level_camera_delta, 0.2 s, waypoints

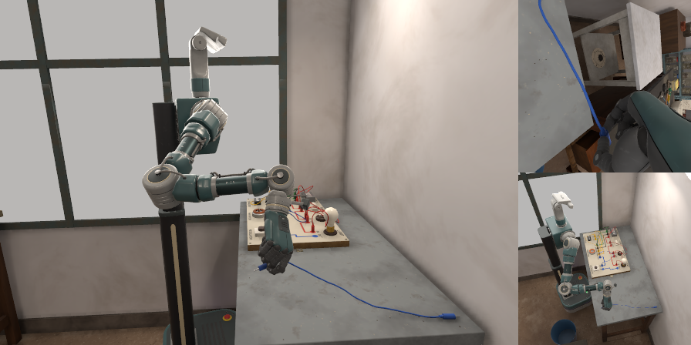R 4 390 665, -53 85 -2, 41 24 -88, 0, tips 18 36 106, 18 58 108, 7 44 64, -10 40 57, -21 40 52. Base. Camera 1323, 0 22 98, 100 2 0

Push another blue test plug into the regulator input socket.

R520462546518481489499t503519487i504482488m500501498r499500500l500500500 B500500500
